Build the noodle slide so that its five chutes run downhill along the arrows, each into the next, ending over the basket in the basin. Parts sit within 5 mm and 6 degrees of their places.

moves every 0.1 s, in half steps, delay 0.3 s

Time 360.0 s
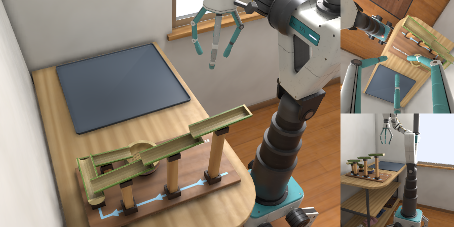C545 R528639439497600498407497463067t500459700i534520700m466520700e494587520

done
